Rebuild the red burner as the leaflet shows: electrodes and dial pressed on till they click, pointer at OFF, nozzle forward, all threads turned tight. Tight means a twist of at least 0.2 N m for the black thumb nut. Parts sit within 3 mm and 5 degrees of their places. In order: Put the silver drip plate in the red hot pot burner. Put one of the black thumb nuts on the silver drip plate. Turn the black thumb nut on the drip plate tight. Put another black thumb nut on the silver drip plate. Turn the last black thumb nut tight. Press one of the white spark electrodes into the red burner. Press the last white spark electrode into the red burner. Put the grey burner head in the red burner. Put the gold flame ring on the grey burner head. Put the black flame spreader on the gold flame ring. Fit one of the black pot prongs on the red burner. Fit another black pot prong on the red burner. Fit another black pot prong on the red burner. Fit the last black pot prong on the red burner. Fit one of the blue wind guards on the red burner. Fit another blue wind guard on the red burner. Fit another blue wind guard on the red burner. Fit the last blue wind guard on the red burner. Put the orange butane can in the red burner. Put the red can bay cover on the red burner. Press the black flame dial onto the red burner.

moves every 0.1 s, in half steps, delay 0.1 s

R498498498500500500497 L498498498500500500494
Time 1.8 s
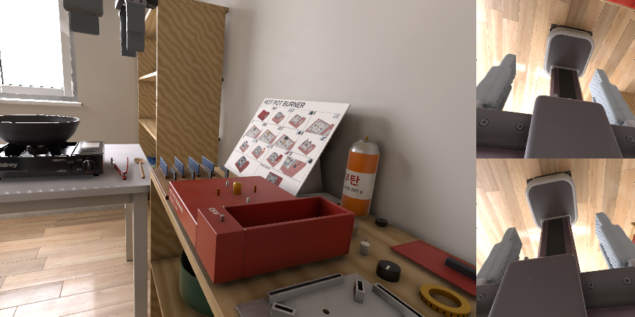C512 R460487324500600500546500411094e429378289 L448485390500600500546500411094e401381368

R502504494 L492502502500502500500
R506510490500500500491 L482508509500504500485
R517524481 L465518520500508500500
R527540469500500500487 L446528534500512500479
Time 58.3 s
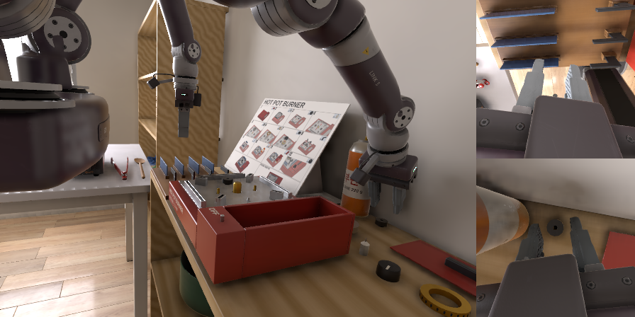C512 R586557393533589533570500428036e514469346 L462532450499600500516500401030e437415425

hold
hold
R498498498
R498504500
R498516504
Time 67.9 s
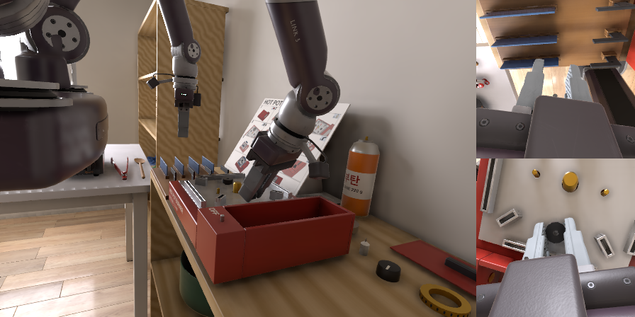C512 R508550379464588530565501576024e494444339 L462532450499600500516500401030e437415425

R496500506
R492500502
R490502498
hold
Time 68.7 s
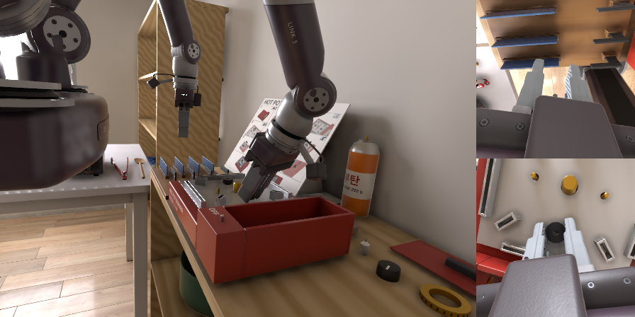C512 R508551380464588530565500576024e494444340 L462532451499600500516500401030e437415425

hold
hold
R502500494498500500513
hold
R502500496500500498500
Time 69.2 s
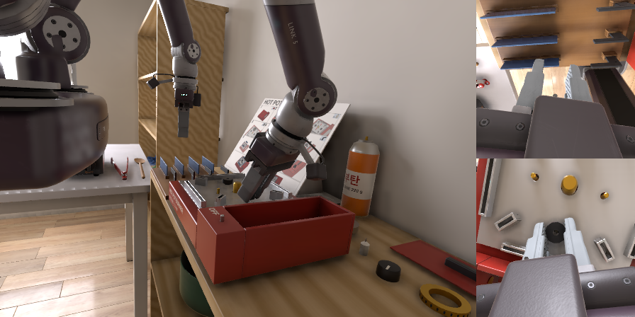C512 R508551380464588530565501576035e494444340 L462532451499600500516500401030e437415425

hold
R498498500500496498500
R498498500500488494500
R498498498503476486500
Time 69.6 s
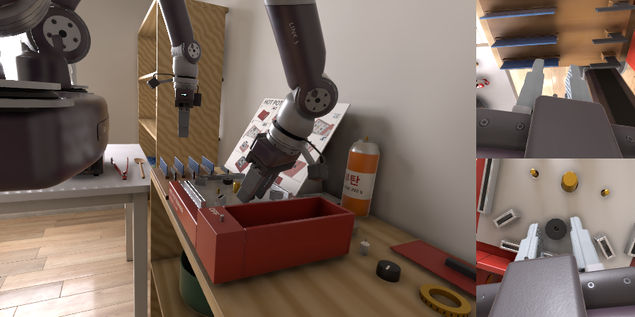C512 R508551380465589530564500577037e494444340 L462532450499600500516500401030e437415425

R498498498503460476500
R498498498501442468500
R496500498500426462500
R498500498498418460500
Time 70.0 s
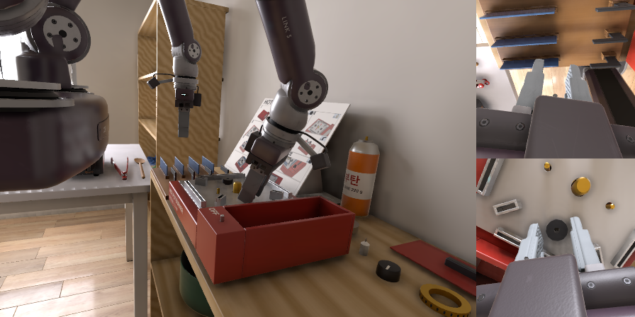C512 R508551379472594521538490592037e490442342 L462532450499600500516500401030e437415425

R500500500496414462500
R500502498491420468500
R500502498491432476500
R498500498493450482500
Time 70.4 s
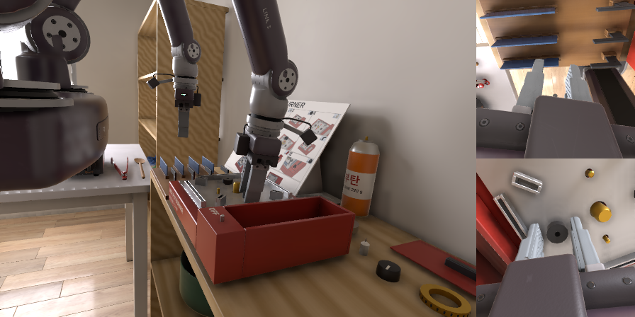C512 R508551380491599506473492596037e483439346 L462532450499600500516500401030e437415425

R498500498495468488500
R498500498496482494500
hold
hold
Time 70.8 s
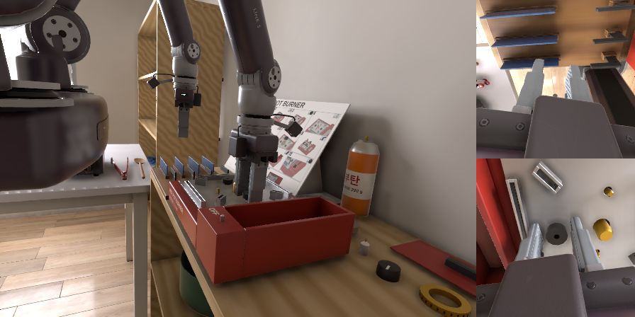C512 R508552380499600500446500584037e480439348 L462532450499600500516500401030e437415425

R500500500500500500500
R498500500500500500494
hold
hold
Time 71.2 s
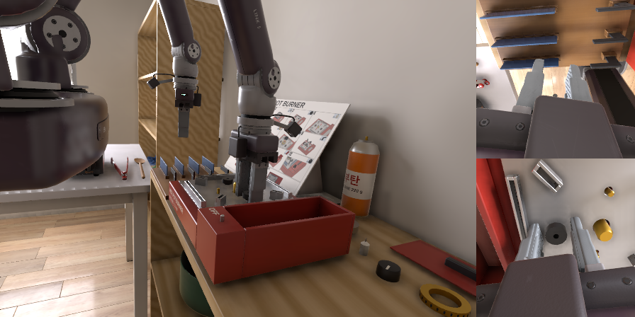C512 R508552380499600500446500584037e480439348 L462532450499600500516500401030e437415425

R500500498500500500494
hold
R500500498500500500494
hold
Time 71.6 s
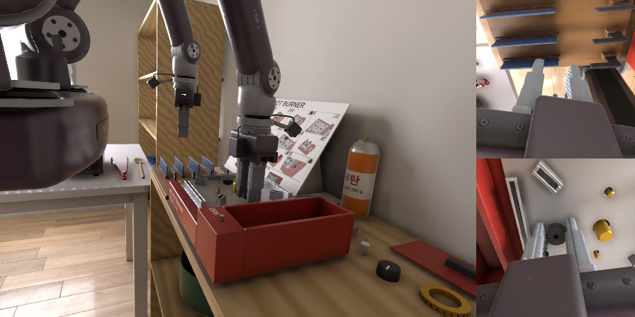C512 R508552380499600500446500584026e480439348 L462532450499600500516500401030e437415425

R500500498500500500494
R500500498500504498500
R500500498500520498500
R500500498500542500500
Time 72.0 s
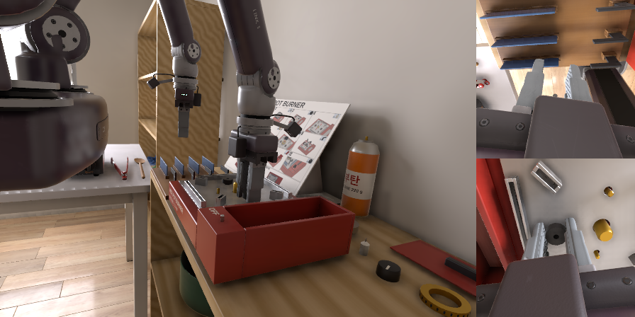C512 R508552380500600500449500586025e480439348 L462532450499600500516500401030e437415425

R500500498500572500500
R500500498500596500500
R500500498500606500500
R500500498500608500500
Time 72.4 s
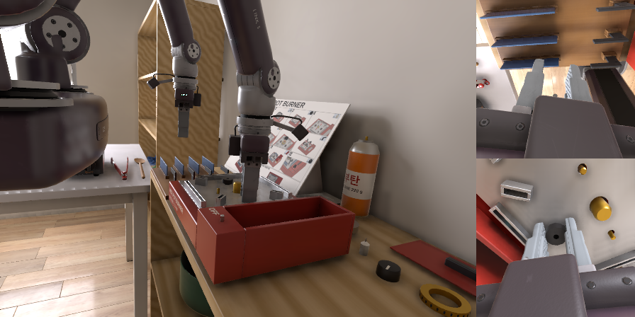C512 R508552380499600500506500600025e480439348 L462532450499600500516500401030e437415425

R500500498500610500500
R500500496500610500500
R498500496500608500500
R498500496500608500500
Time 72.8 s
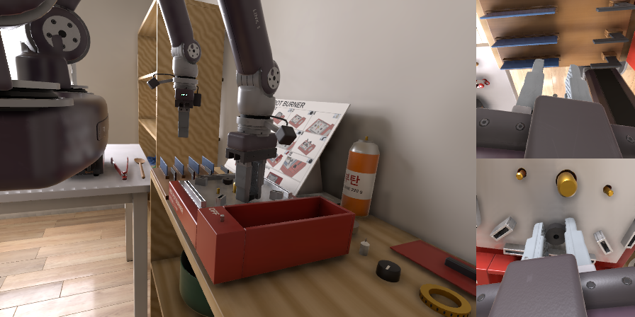C512 R508552380500600500578500563025e480439348 L462532451499600500516500401030e437415425

R498500496500610500500
R498500496500610502500
R498500496500608502500
R498500496500608500500
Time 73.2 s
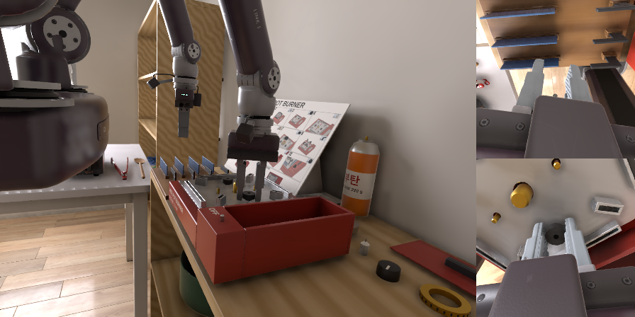C512 R508552380500600500599500485025e481439349 L462532450499600500516500401030e437415425

R496500496500610500500
R496500496500610502500e498504498
R496500496500608502500 Le500502502
R496500496500608502500
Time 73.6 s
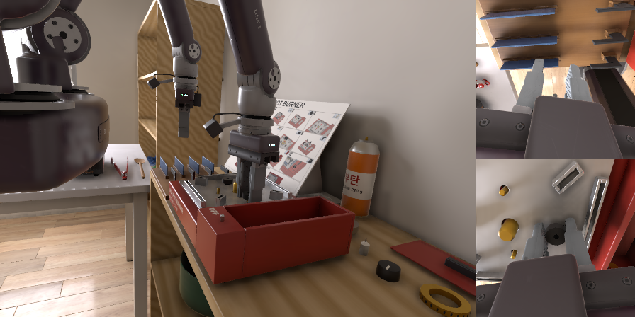C512 R508552380500600500555500417025e480439349 L462533450499600500516500401030e437416425

R496500496500608502500
R496500498500608500500
R496500498500610500500e496504498
R496500498502610502500 Le500502502
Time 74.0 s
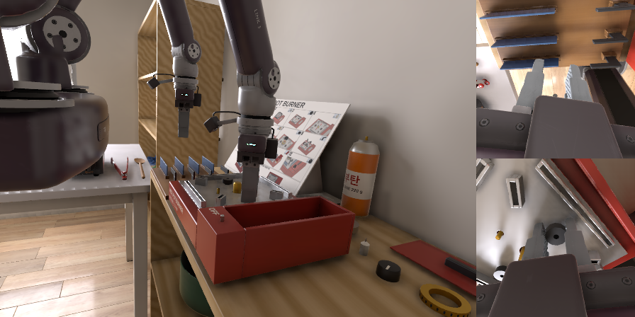C512 R508552380500600500476500403025e481439349 L462532450499600500516500401030e437415425

R496500498500608502500
R496500498500608500500
R496500498500608500500
R496500500500610500500
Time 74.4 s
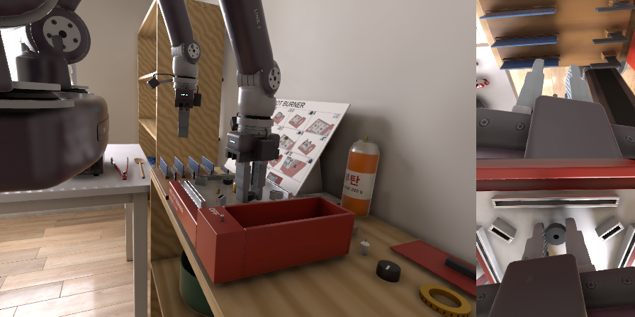C512 R508552380500600500412500453025e481439349 L462532450499600500516500401030e437415425

R496500500500610500500
R496500500500604500500e496504498
R498500500500582500500 Le500500502
R498500500500556500500
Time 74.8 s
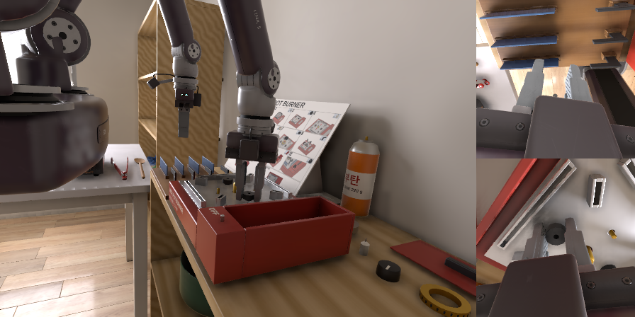C512 R508552380500600500404500530025e480439349 L462533450499600500516500401030e437416425

R498500500500528500500
hold
hold
R498500500500500500510
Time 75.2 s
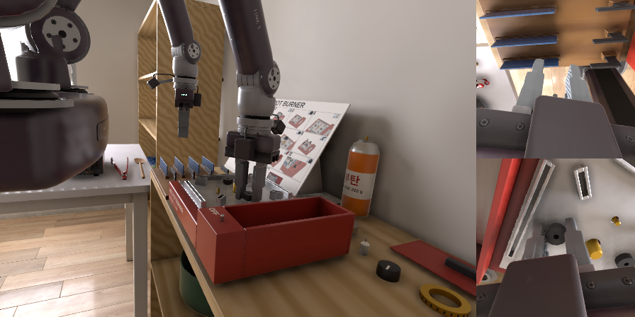C512 R508552380500600499412500547025e481439349 L462532450499600500516500401030e437415425

R498500500500500500509
hold
hold
R498498498502496500500
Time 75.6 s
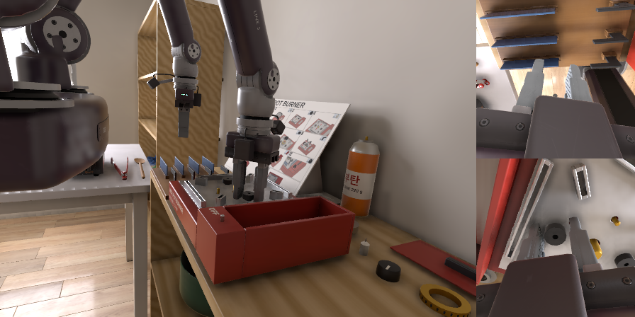C512 R508553380500600499412500547034e481439349 L462532451499600500516500401030e437415425

R498498498502478500500
R500498498500456500500
R500498498500426500500
R500498498500402500500
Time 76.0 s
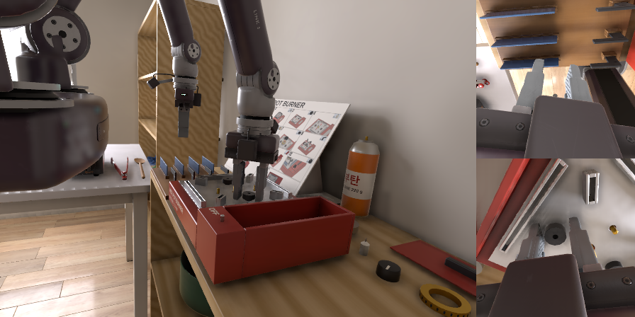C512 R508552380500600500403500524034e481439349 L462532450499600500516500401030e437415425

R498498498500390500500e496502498
R498498498500388500500
R498498498500388500500
R500498498500388500500
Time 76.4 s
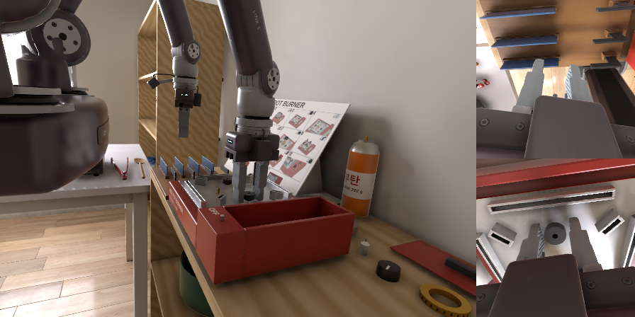C512 R508552380500600500417500444034e480439349 L462532450499600500516500401030e437416425

R500500498500390500500
R500498498502390500500
R498498498500388500500
R498498498500388500500
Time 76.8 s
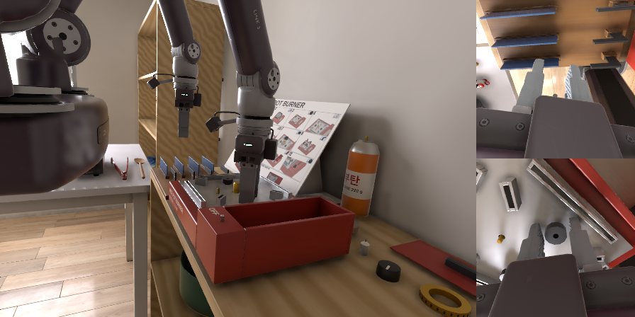C512 R508552380500600500487500401034e481439349 L462532450499600500516500401030e437416425

R498500498500388500500
R500500498500390500500
R500498498500390500500e498506496 Le502500500
R498498498500388500500
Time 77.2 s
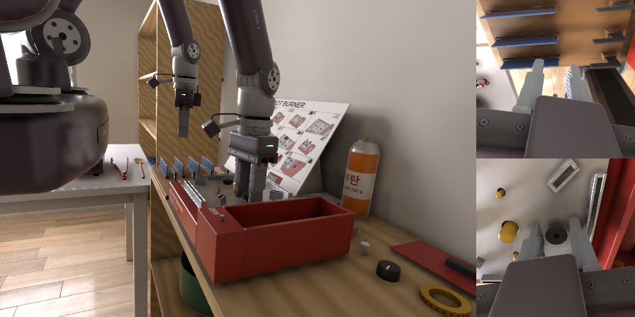C512 R508552380500600500566500425034e481439349 L462532450499600500516500401030e437416425

R498498498500388500500
R498498498500388500500
R500498498500388500500
R500500498500390498500
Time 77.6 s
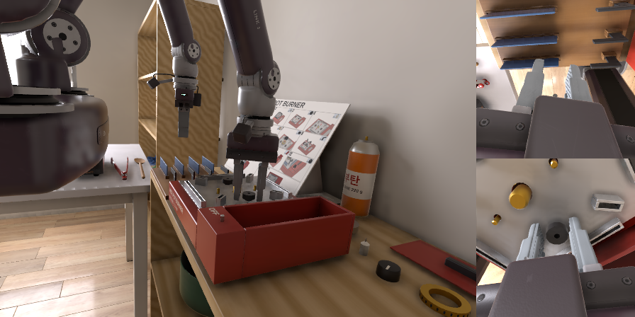C512 R508552380499600500600501501034e480439348 L462532450499600500516500401030e437416425

R500500498502390498500
R498498498500388500500
R498498498500388500500
R498498498500388500500
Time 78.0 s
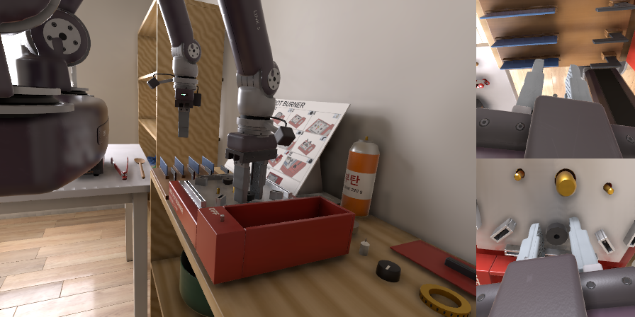C512 R508552380499600499565501576034e480439349 L462532450499600500516500401030e437416425

R500498498500390500500
R500498498502394500500
R500498498502416500500
R498498498500442498494
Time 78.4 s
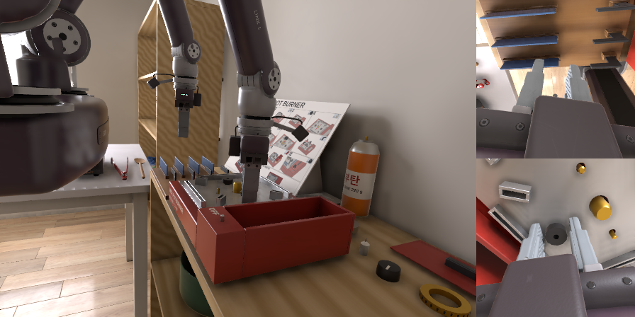C512 R508552380499600500490500600034e481439349 L462532450499600500516500401030e437416425

R498498498500470498500
R498498498500490500500
R500498498500498500494
hold
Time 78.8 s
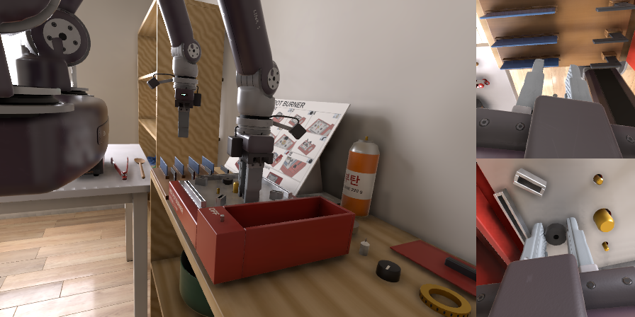C512 R508552380500600499470500595025e480439349 L462532450499600500516500401030e437416425

R500500498502502500494
hold
hold
R500500498500504500500
